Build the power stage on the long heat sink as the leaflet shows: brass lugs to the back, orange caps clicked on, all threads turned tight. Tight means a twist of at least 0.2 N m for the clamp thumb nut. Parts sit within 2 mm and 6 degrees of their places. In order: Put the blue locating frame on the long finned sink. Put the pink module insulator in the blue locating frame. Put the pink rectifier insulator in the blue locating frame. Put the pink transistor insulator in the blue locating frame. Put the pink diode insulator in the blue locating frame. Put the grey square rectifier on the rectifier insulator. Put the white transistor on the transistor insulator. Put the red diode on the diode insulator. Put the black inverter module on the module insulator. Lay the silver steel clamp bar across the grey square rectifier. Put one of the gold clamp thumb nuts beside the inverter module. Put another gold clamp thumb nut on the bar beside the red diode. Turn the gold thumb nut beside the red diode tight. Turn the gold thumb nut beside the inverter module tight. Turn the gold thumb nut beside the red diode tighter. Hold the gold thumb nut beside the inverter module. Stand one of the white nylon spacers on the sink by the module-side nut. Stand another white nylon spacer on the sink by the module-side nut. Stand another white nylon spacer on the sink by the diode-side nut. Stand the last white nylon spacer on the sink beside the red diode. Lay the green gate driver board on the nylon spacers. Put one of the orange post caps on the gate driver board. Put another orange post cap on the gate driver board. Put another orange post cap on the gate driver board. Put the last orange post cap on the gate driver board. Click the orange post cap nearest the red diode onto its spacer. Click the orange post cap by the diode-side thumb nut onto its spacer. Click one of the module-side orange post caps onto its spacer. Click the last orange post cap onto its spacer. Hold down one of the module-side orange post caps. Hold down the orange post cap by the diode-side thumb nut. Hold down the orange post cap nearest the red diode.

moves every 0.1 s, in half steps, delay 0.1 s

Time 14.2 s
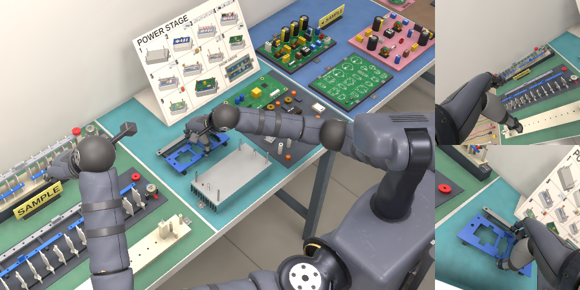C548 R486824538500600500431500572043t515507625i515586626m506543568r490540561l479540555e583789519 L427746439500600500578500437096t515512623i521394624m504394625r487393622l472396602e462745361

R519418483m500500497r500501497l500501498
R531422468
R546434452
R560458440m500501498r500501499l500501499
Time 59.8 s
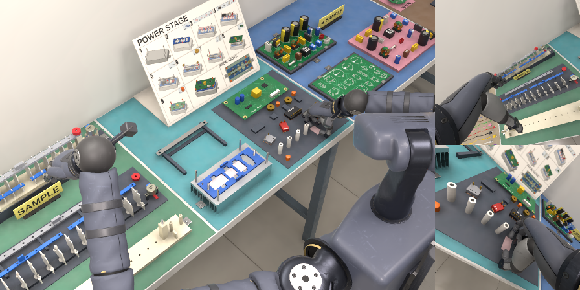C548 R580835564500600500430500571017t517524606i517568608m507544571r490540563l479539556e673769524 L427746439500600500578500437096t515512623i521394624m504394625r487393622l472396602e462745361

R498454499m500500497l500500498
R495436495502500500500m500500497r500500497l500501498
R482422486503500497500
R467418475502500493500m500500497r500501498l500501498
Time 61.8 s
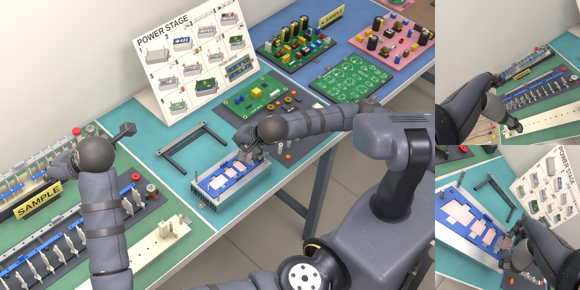C548 R525819523519598511431506572018t517524607i517569608m507545565r490542557l478541552e606784531 L427746439500600500578500437096t515512623i521394624m504394625r487393622l472396602e462745361

R500516500
R500504500
hold
hold
R502504500497500503500
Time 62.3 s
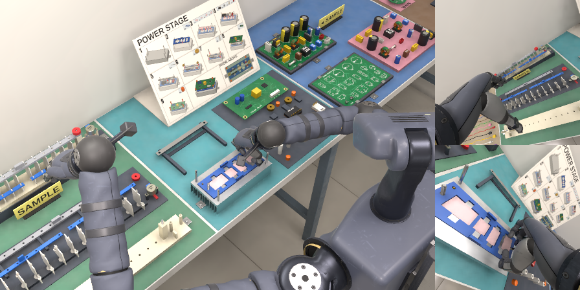C548 R524821523519598511431506572018t517524607i517569608m507545565r490542557l478541552e606785531 L427746439500600500578500437096t515512623i521394624m504394625r487393622l472396602e462745361

R500508502493498506500
R500510502
R500508502
R498506500
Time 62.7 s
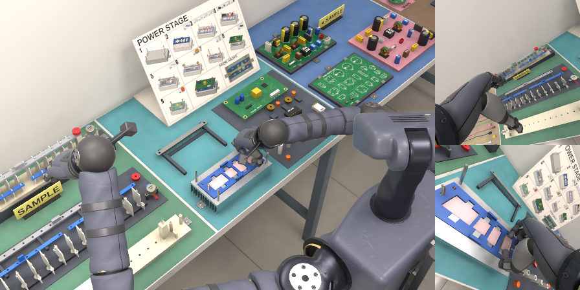C548 R524822523516598508430506571018t517524607i517568608m507545565r490542557l478541552e608787531 L427746439500600500578500437096t515512623i521394624m504394625r487393622l472396602e462745361

R499504502500500502500
R498502500505500505500t498502499i501495498
R500502500508500508500
R499502496508500506500
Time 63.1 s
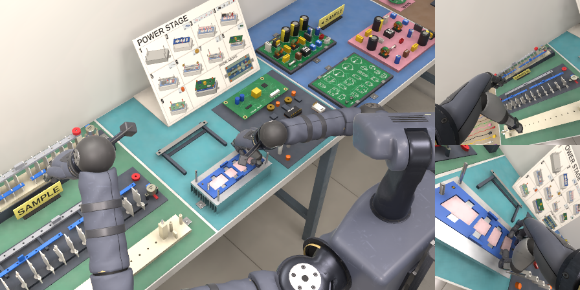C548 R524823523515598509430504572018t517524607i517568608m507545565r490542557l478541552e609787531 L427746439500600500578500437096t515512623i521394624m504394625r487393622l472396602e462745361

R497500495
hold
hold
R500500498
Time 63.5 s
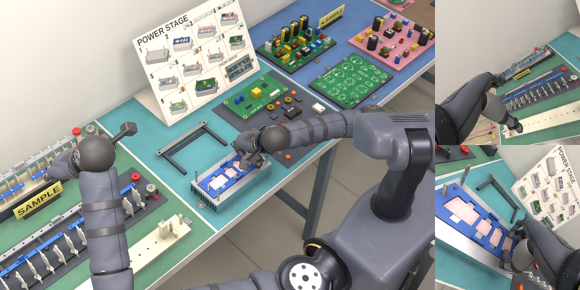C548 R523823523512598513430499572018t515524607i517568608m507545565r490542557l478541552e609788531 L427746439500600500578500437096t515512623i521394624m504394625r487393622l472396602e462745361

hold
hold
Rt500501499i500497499
Rt501500500i500499500
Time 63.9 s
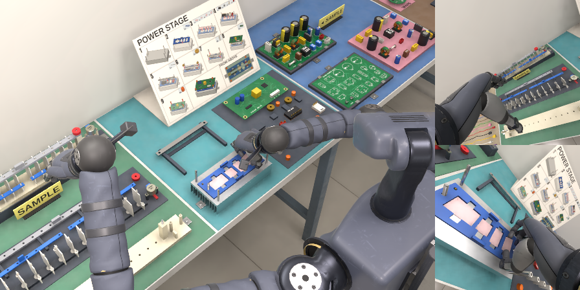C548 R523823523512598513430499572018t515524607i517569608m507545565r490542557l478541552e609788531 L427746439500600500578500437096t515512623i521394624m504394625r487393622l472396602e462745361

Rt500498500i500502500
Rt499497500i500503500
Rt499495500i500505500
Ri499505500
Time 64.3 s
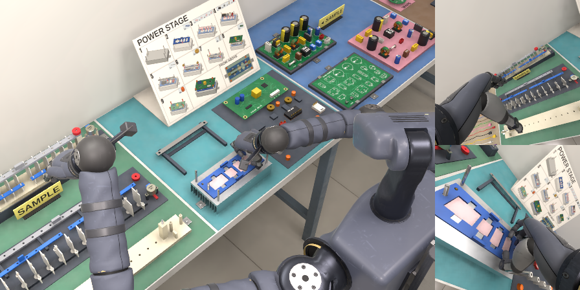C548 R523823522512598513430500572022t515521607i517570608m507545565r490542557l478541552e609788531 L427746439500600500578500437096t515512623i521394624m504394625r487393622l472396602e462745361

Ri499505500
hold
R500498502i500502500
R500492500
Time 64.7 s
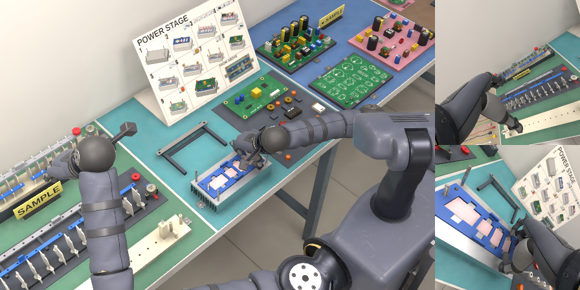C548 R523823523512598513430499572026t515519607i516575607m507545565r490542557l478541552e609788531 L427746439500600500578500437096t515512623i521394624m504394625r487393622l472396602e462745361

R500486500m500499502r500499502l500499501
R500480500t501500500i500499500m500499505r500500503l500500503
R502484500m500499507r500499504l500499503
R502492500m500500506
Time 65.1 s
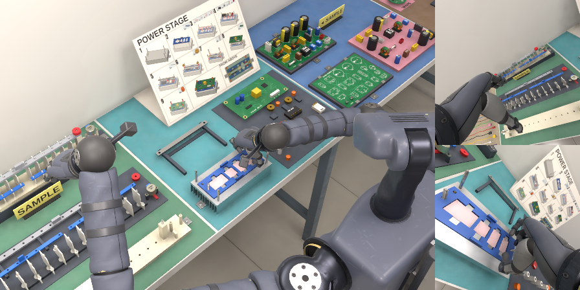C548 R523820523512598513430499572026t515519607i516575607m507544569r490541560l478541554e608786531 L427746439500600500578500437096t515512623i521394624m504394625r487393622l472396602e462745361

R500498500m500500504l501498503
Rr500500502l501498503
Rm500500502l501499503
R500488500r500500502
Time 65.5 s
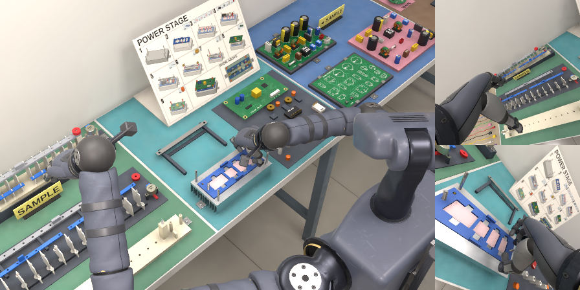C548 R523819523512598513430500572025t516519607i516575607m507544574r490540563l479538557e608786531 L427746439500600500578500437096t515512623i521394624m504394625r487393622l472396602e462745361

R500470500r500500502l500500502
R500446500t501500500r500500502e490470511
R502424500r500500502
R502430500
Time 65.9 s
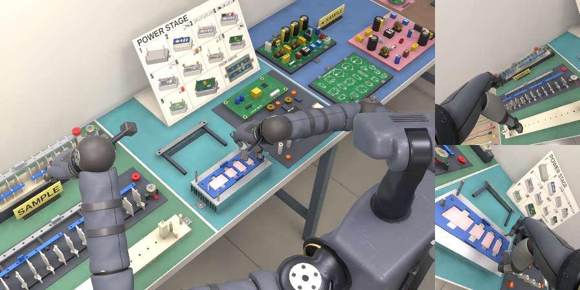C548 R523809523512598513430499572026t516519607i516575607m507544574r490540565l479538559e606781533 L427746439500600500578500437096t515512623i521394624m504394625r487393622l472396602e462745361

R500464500
hold
hold
hold
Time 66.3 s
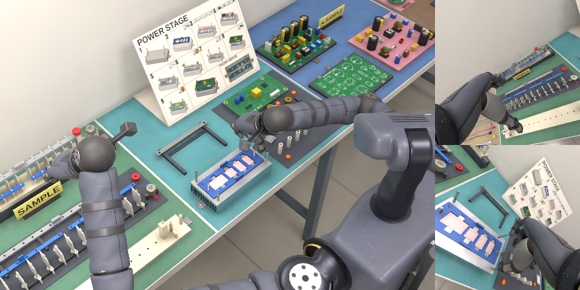C548 R523804523512598513430499572026t517519607i516575608m507544574r490540566l479538559e605779533 L427746439500600500578500437096t515512623i521394624m504394625r487393622l472396602e462745361

Rt500500501i500501502
Rt501496508i499507510
Rt503486515i498519516
Rt499476515i499524513
Rt499475508i500519506
Rt499483501i501508501
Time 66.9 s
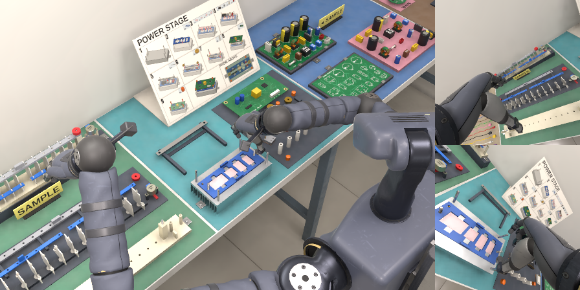C548 R523804523512598513430500572049t518505622i514594623m507544574r490540566l479538559e605779533 L427746439500600500578500437096t515512623i521394624m504394625r487393622l472396602e462745361

Rt498492499i500505499
Ri500503499
hold
hold
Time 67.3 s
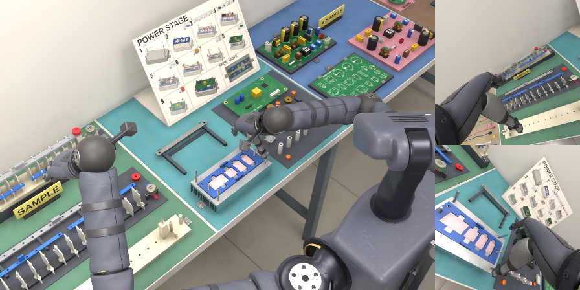C548 R523804523512598513430499572072t515488623i515605623m507544574r490540566l479538559e605779533 L427746439500600500578500437096t515512623i521394624m504394625r487393622l472396602e462745361

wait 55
R502494501498492500500t500510502i500489502
R503488503498484500500t500517502i500482502
R507484511498474500500i500483501
R512484518496466499500t500511500i500488500
